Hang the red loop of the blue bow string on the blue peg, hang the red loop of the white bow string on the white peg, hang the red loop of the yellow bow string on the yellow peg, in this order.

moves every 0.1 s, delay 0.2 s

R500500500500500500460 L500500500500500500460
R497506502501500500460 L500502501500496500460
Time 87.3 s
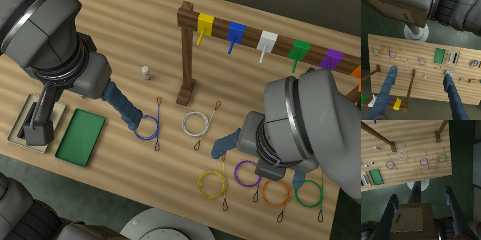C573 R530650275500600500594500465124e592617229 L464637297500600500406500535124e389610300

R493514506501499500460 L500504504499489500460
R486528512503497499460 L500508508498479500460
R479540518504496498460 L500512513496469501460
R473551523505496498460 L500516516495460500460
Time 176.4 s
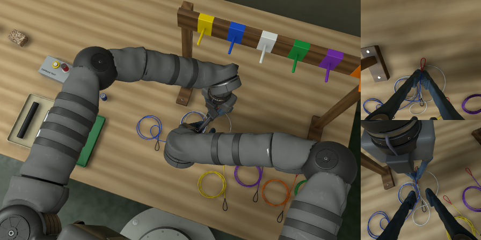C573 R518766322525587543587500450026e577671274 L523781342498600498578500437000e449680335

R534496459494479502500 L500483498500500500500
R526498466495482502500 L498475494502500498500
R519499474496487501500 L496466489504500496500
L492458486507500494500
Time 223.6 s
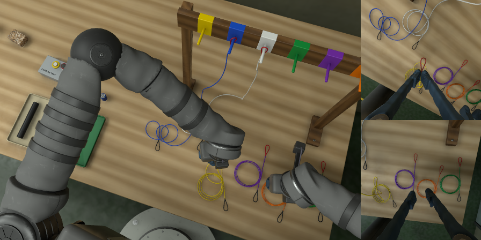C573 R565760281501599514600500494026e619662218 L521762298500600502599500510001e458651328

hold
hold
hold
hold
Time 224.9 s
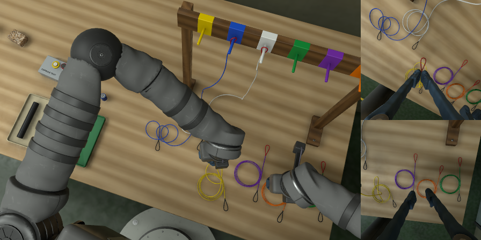C573 R565760281501599514600500494026e619662218 L521762298500600502599500510001e458651328

hold
L497489504504502500500
L494478509509504501500
L490466513513506501500
L488460516516507502500
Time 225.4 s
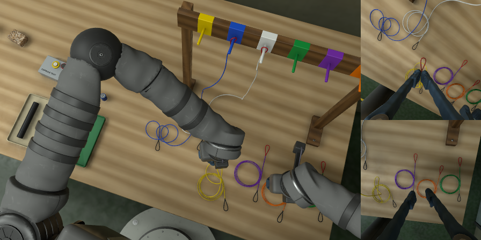C573 R565760281501599514600500494026e619662218 L521759300500600505600499509001e458649327

L487455518519508502500
L486451520520508501500
L486447522522509501500
L485444525523509500500e488444466
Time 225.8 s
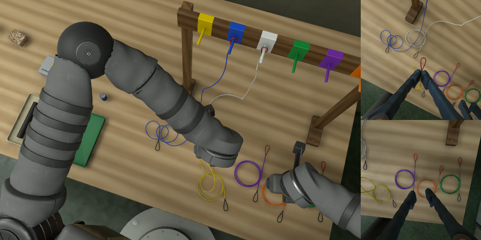C573 R565760281501599514600500494026e619662218 L517746305500597523600499501001e457634321

L486442527524509500500
L486441528525510499500
L486441529525510498500
L487441529525510498500
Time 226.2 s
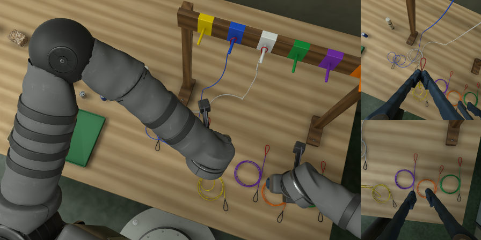C573 R565760281501599514600500494026e619662218 L513729313505589546600499491001e452618311

L488441529525509497500
L489442529526509496500e477463461
L489444528526508495500
L489446527526508495500e478475470
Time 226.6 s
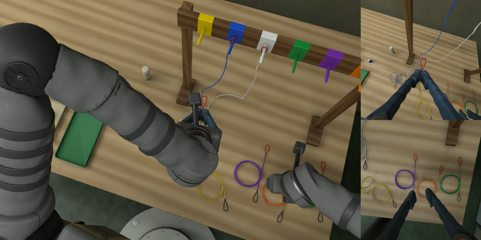C573 R565760281501599514600500494026e619662218 L509711322514574566598500480001e444606301

L491448525525507494500e479483480
L492451524524506494500
L493455522524505493500
L493459520523504493500
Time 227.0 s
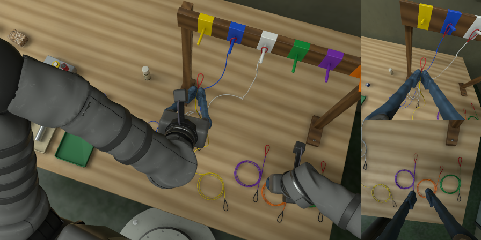C573 R565760281501599514600500494026e619662218 L506695330524553581596500472001e437599293

L495465517520504494500e498493487
L496472514516502495500e497498497
L498482510510501497500
hold
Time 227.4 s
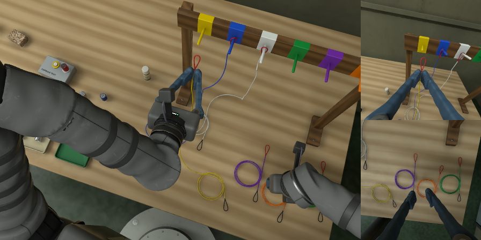C573 R565760281501599514600500494026e619662218 L505683336531533589595500468001e435596289

hold
hold
hold
hold
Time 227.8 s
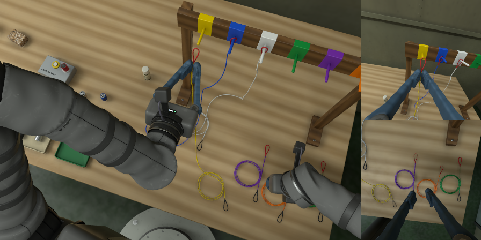C573 R565760281501599514600500494026e619662218 L505681337531528591595500467001e435596290

hold
hold
hold
hold
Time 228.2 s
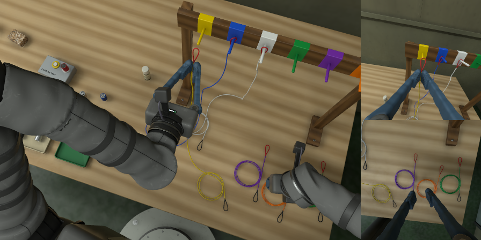C573 R565760281501599514600500494026e619662218 L505681337531528591595500467001e435597290

hold
hold
hold
hold
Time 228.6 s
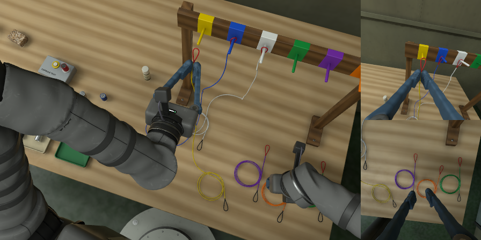C573 R565760281501599514600500494026e619662218 L505681337531528591595500467001e435597290

hold
hold
hold
hold
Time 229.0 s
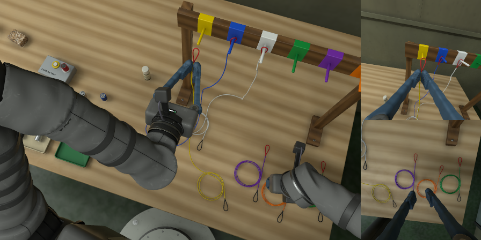C573 R565760281501599514600500494026e619662218 L505681337531528591595500467001e435597290

hold
hold
hold
hold
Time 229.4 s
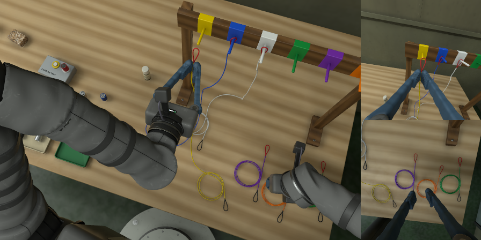C573 R565760281501599514600500494026e619662218 L505681337531528591595500467001e435597290

hold
hold
hold
hold
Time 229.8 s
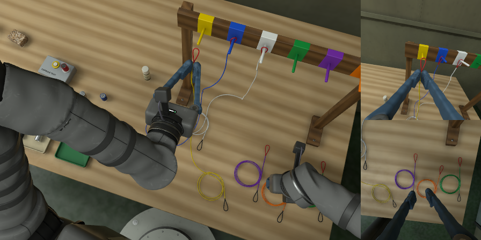C573 R565760281501599514600500494026e619662218 L505681337531528591595500467001e435597290

L500500506500501500500
L502500512
L504501519
L506502521
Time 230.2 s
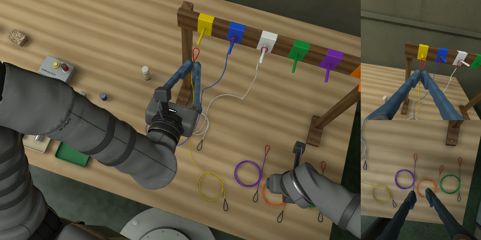C573 R565760281501599514600500494026e619662218 L505681338532528591594500467001e434597290

L507503522
L507503523
L507505523
L507506521e505507511
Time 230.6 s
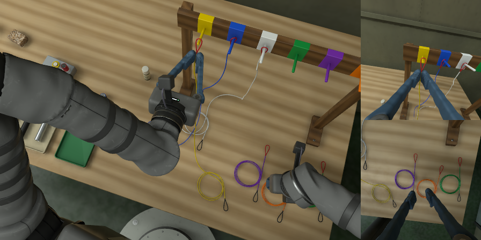C573 R565760281501599514600500494026e619662218 L507682345532528591594500467001e433599295

L505506515
L503503509
hold
hold
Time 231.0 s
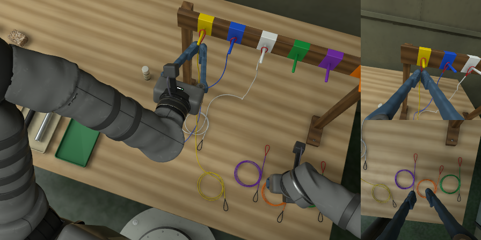C573 R565760281501599514600500494026e619662218 L509683350532528591594500467001e435601297

hold
hold
hold
hold
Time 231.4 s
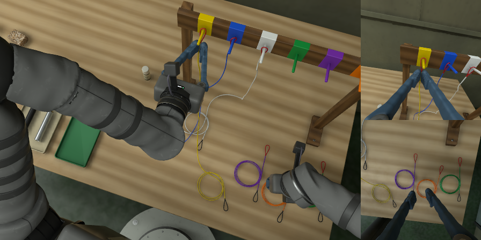C573 R565760281501599514600500494026e619662218 L509683351532528591594500467001e434601298

hold
hold
hold
hold
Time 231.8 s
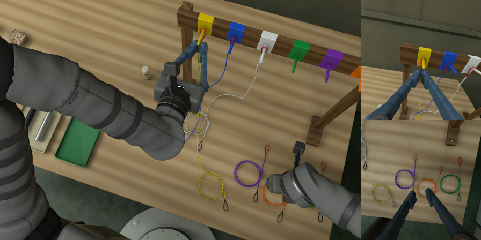C573 R565760281501599514600500494026e619662218 L509683351532528591594500467001e434601298

hold
hold
hold
hold
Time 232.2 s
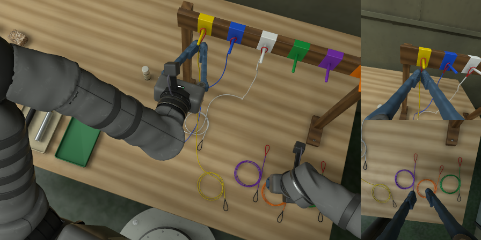C573 R565760281501599514600500494026e619662218 L509683351532528591594500467001e434601298

hold
hold
hold
hold
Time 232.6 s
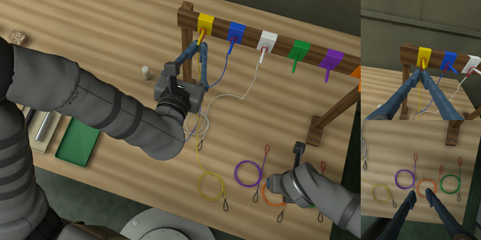C573 R565760281501599514600500494026e619662218 L509683351532528591594500467001e434601298

hold
hold
hold
hold
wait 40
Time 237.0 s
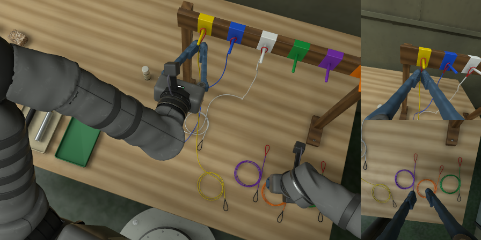C573 R565760281501599514600500494026e619662218 L509683351532528591594500467001e434601298

hold
hold
hold
hold
hold
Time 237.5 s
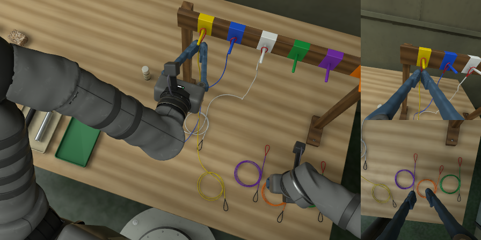C573 R565760281501599514600500494026e619662218 L509683351532528591594500467001e434601298

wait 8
L500500500500500500526
hold
hold
hold
hold
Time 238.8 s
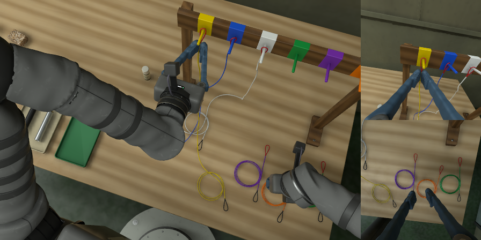C573 R565760281501599514600500494026e619662218 L509683351532528591594500467001e434601298

hold
hold
L498498493
L494495483499500501500
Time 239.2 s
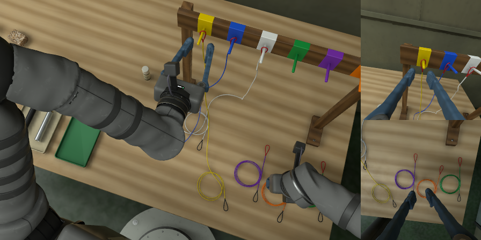C573 R565760281501599514600500494026e619662218 L509683351532528591594500467032e434601298

L489492468496500501500
L485489454493500502500e472490487
L482489446488500504500e459494494
L481490442483500506500e451502504
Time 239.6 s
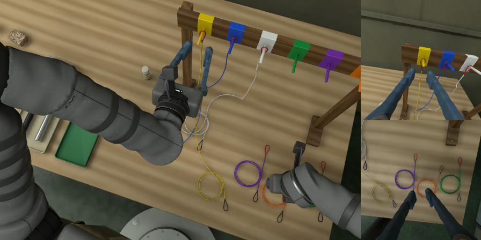C573 R565760281501599514600500494026e619662218 L507682345532530590594500467032e431599295

L482493448482500506500e454505506
L486496457483500506500e463508509
L490498471488500504500e476507508
L495500484492500503500
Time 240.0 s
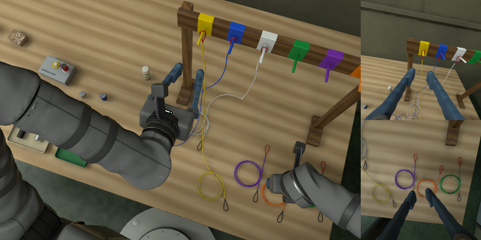C573 R565760281501599514600500494026e619662218 L501679328530545584594500467032e417599295

hold
hold
hold
hold
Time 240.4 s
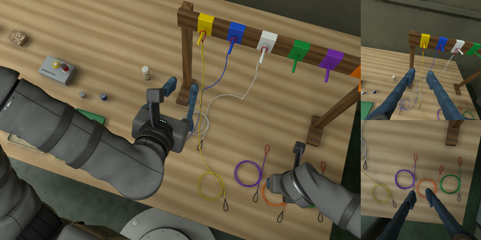C573 R565760281501599514600500494026e619662218 L499679323528553580594500467032e414600297

hold
hold
hold
hold
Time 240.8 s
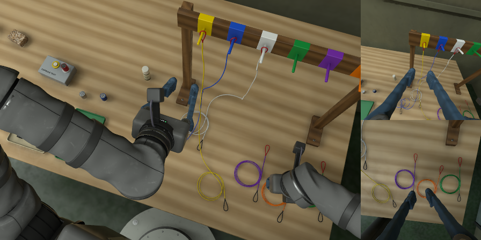C573 R565760281501599514600500494026e619662218 L499679323528553580594500467032e414601297

hold
hold
hold
hold
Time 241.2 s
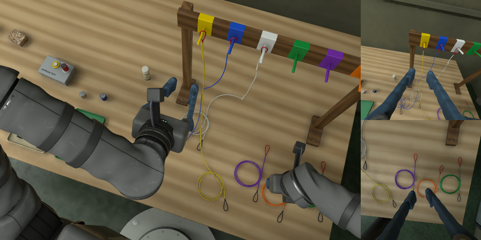C573 R565760281501599514600500494026e619662218 L499679323528553580594500467032e414601297

hold
hold
hold
hold
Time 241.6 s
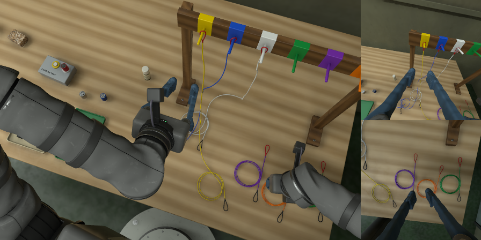C573 R565760281501599514600500494026e619662218 L499679323528553580594500467032e414601297

hold
hold
hold
hold
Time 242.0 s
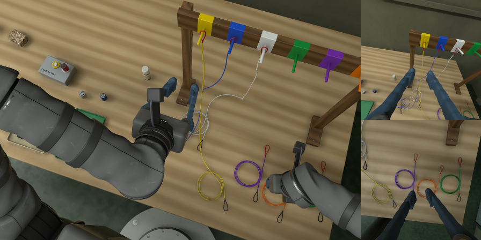C573 R565760281501599514600500494026e619662218 L499679323528553580594500467032e414601297

done
